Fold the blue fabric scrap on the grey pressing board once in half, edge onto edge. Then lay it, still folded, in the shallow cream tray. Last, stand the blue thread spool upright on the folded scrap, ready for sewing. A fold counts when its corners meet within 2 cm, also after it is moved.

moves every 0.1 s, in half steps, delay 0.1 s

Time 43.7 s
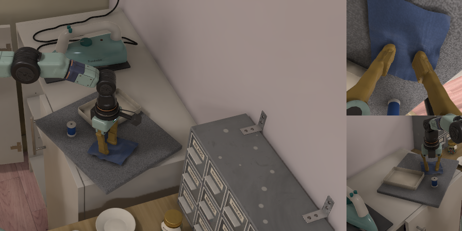C542 R487800539505600497455500411029e435730538

hold
hold
hold
hold
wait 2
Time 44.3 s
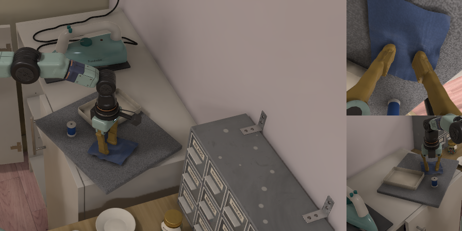C542 R487800539505600497455500411023e435731538

hold
R500506500500500500494
R500508500
R500508500500500500494
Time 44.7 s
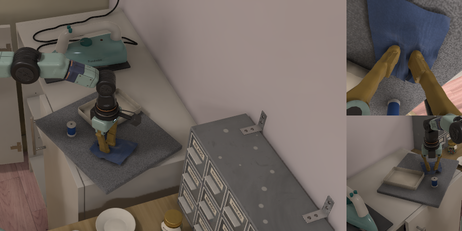C542 R487801539505600497455500411014e435730538

hold
R502508500500500500495
hold
R502508500
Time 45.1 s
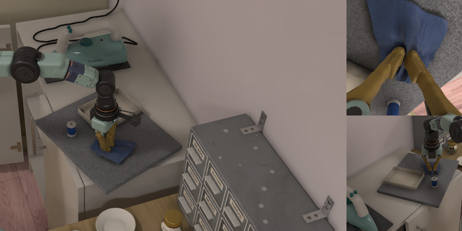C542 R487801539505600498455500411002e435730538

hold
hold
R502494500
R502478500
R502464502500498500500
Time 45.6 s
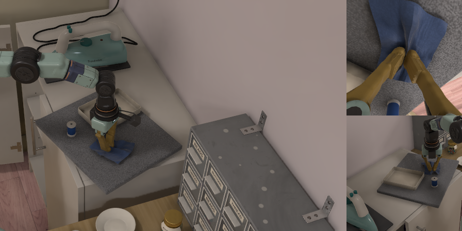C542 R487801539505600498455500411002e435730538

R502458500500496500500
R504460499500490498500
R508466499499484496500
R510474498499482496500
